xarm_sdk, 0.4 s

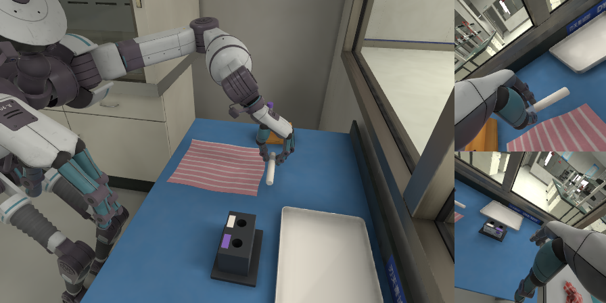R 582 -313 1107, 0 0 -100, 100 0 0, 119, tips 21 -14 152, 34 130 154, 9 130 155. L 793 213 877, -1 1 -100, -99 -16 0, 17, tips 22 -37 154, 34 -74 155, 9 -74 155. Base. Camera 913 -521 1411, -29 77 -57, 94 35 0
right.set_servo_cartesian([582.0, -313.1, 1106.5, -179.9, 0.0, 90.0])
right.set_gripper_position(850)
right.move_thumb(21.3, -13.7, 151.9)
right.move_index(34.0, 130.2, 153.5)
right.move_middle(8.9, 130.2, 154.5)
left.set_servo_cartesian([792.6, 212.9, 876.9, 179.8, 0.5, -81.0])
left.set_gripper_position(118)
left.move_thumb(21.5, -37.4, 153.5)
left.move_index(33.6, -74.3, 154.8)
left.move_middle(8.8, -74.4, 154.7)
base.move(0.0, 0.0, 0.0)

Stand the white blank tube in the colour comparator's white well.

right.set_servo_cartesian([581.7, -313.2, 1106.8, -179.9, 0.0, 90.0])
right.move_thumb(21.2, -13.5, 151.9)
right.move_index(34.1, 130.2, 153.7)
right.move_middle(8.3, 130.2, 154.5)
left.set_servo_cartesian([801.3, 202.0, 907.8, 185.7, 6.3, -86.6])
left.set_gripper_position(1)
left.move_thumb(23.5, -56.4, 147.5)
left.move_index(32.6, -65.3, 151.8)
left.move_middle(8.8, -65.4, 150.7)
